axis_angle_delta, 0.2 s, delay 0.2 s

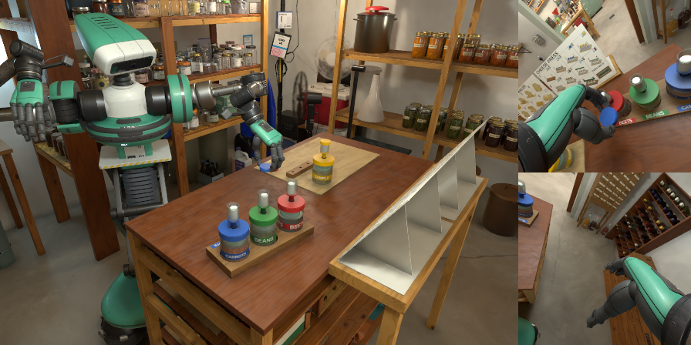R 376 -211 357, 0 0 -100, 100 0 0, 96, tips 15 -12 123, 21 106 124, 4 106 125, -13 107 122, -28 104 102. L 526 404 225, -1 0 -100, -81 -58 1, 34, tips 15 -21 124, 24 -70 125, 7 -70 125, -10 -42 56, -22 -42 51. Base. Camera 1440 76 686, -85 28 -45, 31 95 0

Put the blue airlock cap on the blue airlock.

right position: 0.0 0.0 0.0
left position: 7.3 -7.3 1.3; rotation: -0.04 -0.02 -1.00 24.2; gripper: 1.9; thumb: 0.2 -1.9 -0.5; index: -0.1 1.2 -0.3; middle: 0.0 0.9 -0.3; ring: 0.0 0.0 0.0; little: 0.1 0.0 0.0
base: 0.0 0.0 0.0
